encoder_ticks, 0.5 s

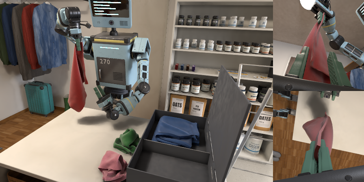R joints 131 11 -95 65 -56 101 -59, 465 -33 1313, -4 10 -99, 90 44 0, 3. L joints 46 18 -58 56 17 91 -126, 472 89 1067, 0 -52 86, -100 0 0, 35. Torso joints 514. Base. Camera 1453 667 1467, -90 -28 -35, -31 95 4
3533,2169,967,2788,1409,3195,1382,3,2571,2248,1392,2682,2238,3083,615,35,514,0,0,2048

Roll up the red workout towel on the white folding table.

3512,2148,1001,2749,1383,3244,1154,0,2571,2238,1394,2671,2239,3091,614,35,514,0,0,2048
